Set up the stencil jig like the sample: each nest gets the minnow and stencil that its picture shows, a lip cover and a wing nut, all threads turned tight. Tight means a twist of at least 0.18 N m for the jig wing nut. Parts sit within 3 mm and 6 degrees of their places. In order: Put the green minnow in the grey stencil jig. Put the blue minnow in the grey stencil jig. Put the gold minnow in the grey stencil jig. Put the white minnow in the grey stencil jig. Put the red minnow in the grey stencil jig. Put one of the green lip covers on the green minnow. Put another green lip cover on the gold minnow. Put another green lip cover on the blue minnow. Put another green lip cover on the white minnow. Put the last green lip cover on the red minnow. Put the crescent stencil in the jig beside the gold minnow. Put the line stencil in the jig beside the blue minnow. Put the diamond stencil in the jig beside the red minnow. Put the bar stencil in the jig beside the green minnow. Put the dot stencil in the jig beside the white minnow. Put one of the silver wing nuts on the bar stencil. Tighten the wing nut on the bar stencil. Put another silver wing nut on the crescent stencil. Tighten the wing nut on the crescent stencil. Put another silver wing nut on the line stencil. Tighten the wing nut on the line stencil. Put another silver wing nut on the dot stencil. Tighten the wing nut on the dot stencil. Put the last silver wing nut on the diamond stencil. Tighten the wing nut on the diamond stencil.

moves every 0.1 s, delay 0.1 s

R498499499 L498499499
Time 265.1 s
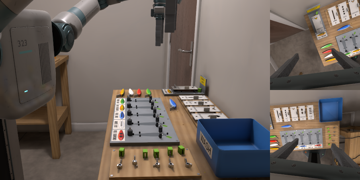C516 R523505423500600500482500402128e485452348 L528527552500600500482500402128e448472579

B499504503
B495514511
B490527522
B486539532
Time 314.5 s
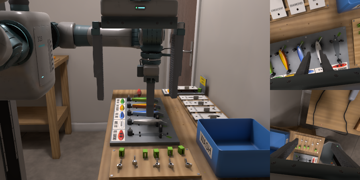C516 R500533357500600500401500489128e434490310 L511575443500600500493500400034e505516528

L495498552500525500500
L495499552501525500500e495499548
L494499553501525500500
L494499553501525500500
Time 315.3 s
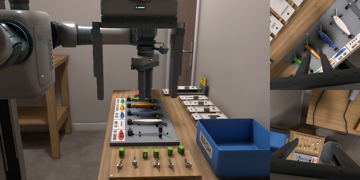C516 R500533357500600500401500489128e434490310 L508574477500600500440500420034e501516561

L494499552501525500500
L494499552501525500500
L494499552501525500500
L495499553500525500500
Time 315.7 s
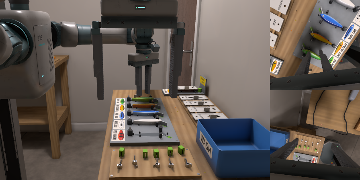C516 R500533357500600500401500489128e434490310 L506574494500600500419500441034e494517577

L495499553500525500500
L495500553500525500500
L494500552501525500500e468498544
L494502552501525500500
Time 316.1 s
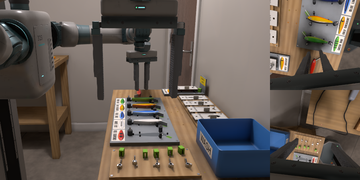C516 R500533357500600500401500489128e434490310 L505574511501600500406500466034e485518593

L495505549501524500500
L496511538500520500500
L497516524500515500500
L498513512
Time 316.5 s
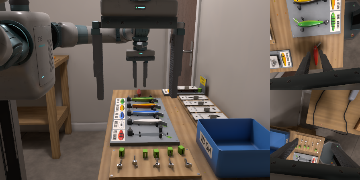C516 R500533357500600500401500489128e434491310 L503575527501600500400501493034e474518606

L499507505
hold
hold
hold
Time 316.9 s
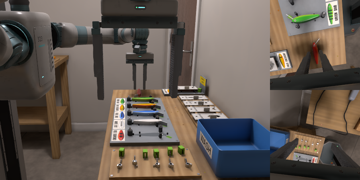C516 R500533357500600500401500489128e434490310 L503579530501600500400501500034e471520608

L498504501
L497509500500499500500
L497513500
L498514500
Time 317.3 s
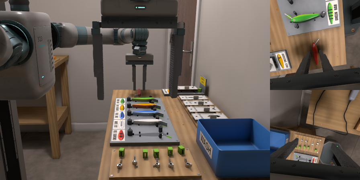C516 R500533357500600500401500489128e434490310 L503581530500600500400500499034e471521608

L499512501
L499509501
L499506501
hold
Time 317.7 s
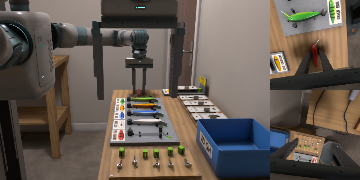C516 R500533357500600500401500489128e434490310 L503585530500600500400500499034e471523608

L499501500
hold
L499500500500500500493
hold
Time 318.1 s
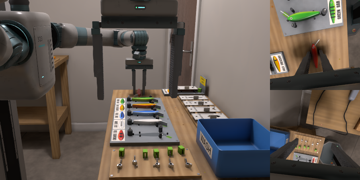C516 R500533357500600500401500489128e434490310 L503586530500600500400500499030e471524608

L499499501500500500493
hold
L499499501500500500493
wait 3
L499491500
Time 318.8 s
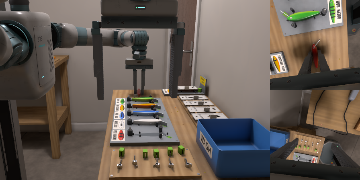C516 R500533357500600500401500489128e434490310 L502586530500600500400500499023e471524608

L499482499500499500500
L500470490500493500500
L501464478500486500500
L502470462500480500500
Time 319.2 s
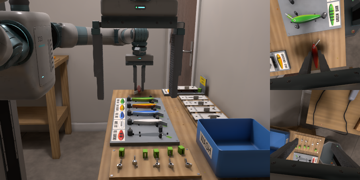C516 R500533357500600500401500489128e434490310 L503579528500600500400500495023e472522608

L503481449500477500500e538488456
L504492441500476500500e541492448
L504497437500475500500
L504499437499475500500
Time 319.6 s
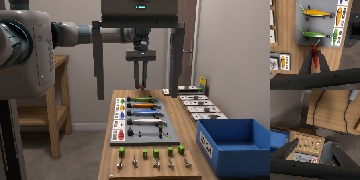C516 R500533357500600500401500489128e434490310 L504573511500600501405500470023e483517595

L503498437499475500500
L503499437499475500500
L503500437500475499500
L504500437500475499500
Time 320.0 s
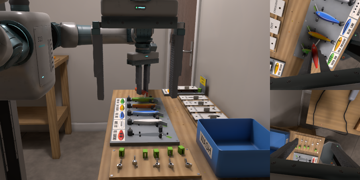C516 R500533357500600500401500489128e434490310 L506573490499600501417500444023e495516576

L504499437499475499500
L504499437499475499500
L504499437499475499500
L504499436499475500500
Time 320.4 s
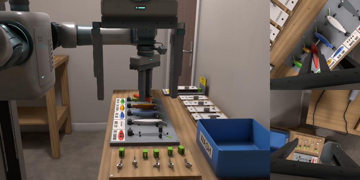C516 R500533357500600500401500489128e434490310 L508573469500600501437501422023e502516555

L504499436499475500500
L503499437499475499500
L503499437499475499500
L504499437499475499500e498494437
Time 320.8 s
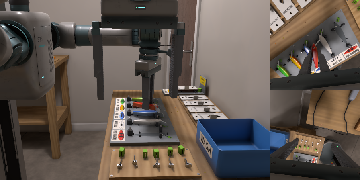C516 R500533357500600500401500489128e434490310 L510573448499600501462501408023e505515534

L504499437499475499500
L504500438500476499500
L503502442500477499500
L502507456499481499500
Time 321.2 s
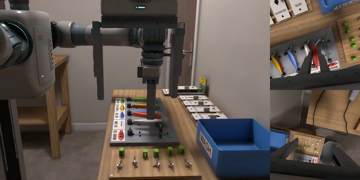C516 R500533357500600500401500489128e434490310 L511574427499600501489501401023e504514513

L502512472499486499500
L501511487
hold
hold
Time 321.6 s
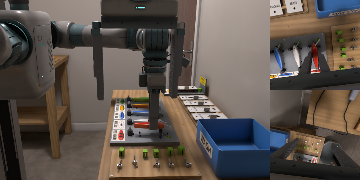C516 R500533357500600500401500489128e434490310 L512577417500600501505501400023e501515501

hold
hold
L499502501
L500505501500499500500
L500508501
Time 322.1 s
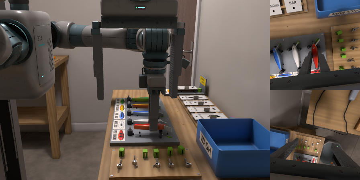C516 R500533357500600500401500489128e434490310 L512578417500600500505500400023e501516501

L500509501
L499509501
L499508501
L499506501
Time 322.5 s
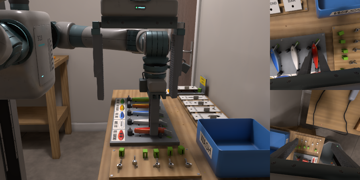C516 R500533357500600500401500489128e434490310 L512581417500600500506500400023e501518501

L499504501
hold
hold
hold
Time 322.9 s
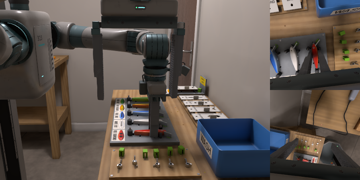C516 R500533357500600500401500489128e434490310 L512583417500600500506500400023e501519501

L499500501500500500510
L499500501500500500508
hold
hold
hold
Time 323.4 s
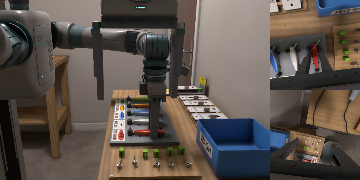C516 R500533357500600500401500489128e434490310 L512583417500600500506501400031e501519501

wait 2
L499490501
L499480502
L498464504
L498452508500500500540e501471505
L496445520500500500540
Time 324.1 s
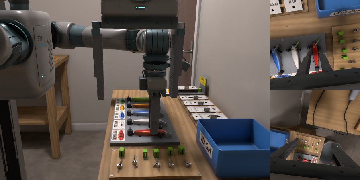C516 R500533357500600500401500489128e434490310 L512578417500600500506500400031e501517501

L494445533500500500540
L492453547500500500514e507468543
L491463557e506466554
L490474565e505475561
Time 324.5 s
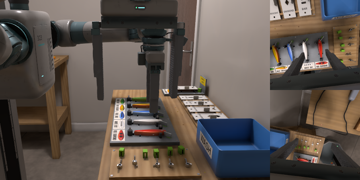C516 R500533357500600500401500489128e434490310 L511561426500600500506500400080e503506510

L489483569e503486564
L489490570e501496565
L489495571e498501566
L488498572e494502568
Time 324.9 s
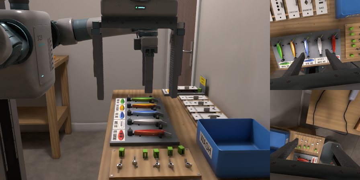C516 R500533357500600500401500489128e434490310 L508554447501600500506500400080e504499531

L488499572e491505568
L488499572e487504568
L488500572e484507566
L488501572e480507566
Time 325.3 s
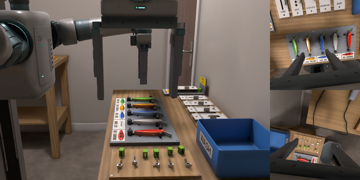C516 R500533357500600500401500489128e434490310 L504553470500600500506500400080e501500554

R498500502500500500460 L488500571
R497505506500501500460 L489500571
R495513512500502499460 L489500571
R492526521500504499460 L489500571
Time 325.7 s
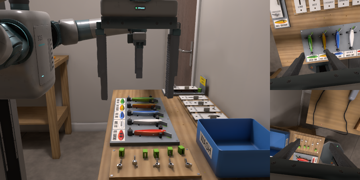C516 R499533358500600500401500489098e434490310 L501553493500600500506500400080e494502577

R490538531500506500460 L488500571
R487547538500507500462 L488499571
R486553542501508500500 L488499571
R484555544501508500500e517503505 L489499571
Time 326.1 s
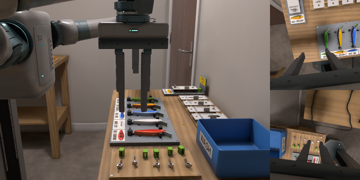C516 R497545366500600499400500495021e435492310 L497553517500600500506500400080e480504598

R484555544501508500500e522501508 L489500570
R485554542501508500500e526500510 L489500568
R486552538501507500500e528502511 L489500564
R490543528501505500500 L491499552
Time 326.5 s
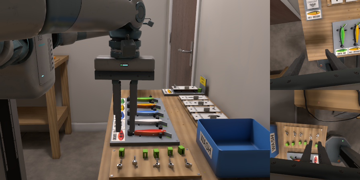C516 R492563380500600500400500504021e442493312 L494553540500600500506500400080e462507616

R493532518501504499500 L493499538
R496519508 L496499522
R498509503
hold
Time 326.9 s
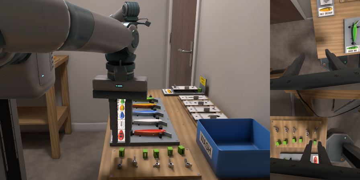C516 R490575388500600500400500509021e448494315 L492553554500600500506500400080e449509624

hold
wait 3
L499499499
hold
hold
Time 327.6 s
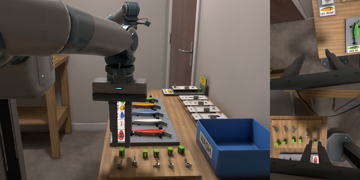C516 R490576388500600500400500510021e448495315 L492553555500600500506500400080e449509624

hold
R499503500500504500500
R498507499500507501500
R498511499
R499511500500504500500
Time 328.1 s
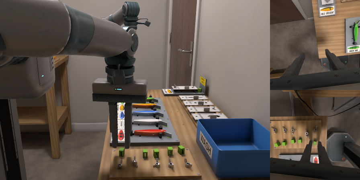C516 R489577388500600500401500513021e448495315 L492553555500600500506500400080e449509624

R499510500
R499508500 L499499500
R499505500
R499503500
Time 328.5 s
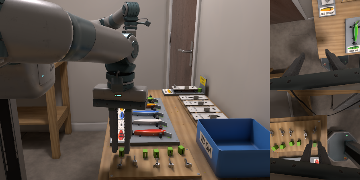C516 R489581388500600500401500516021e449497315 L492553555500600500506500400080e449509624

hold
hold
R499499500500500500494
hold
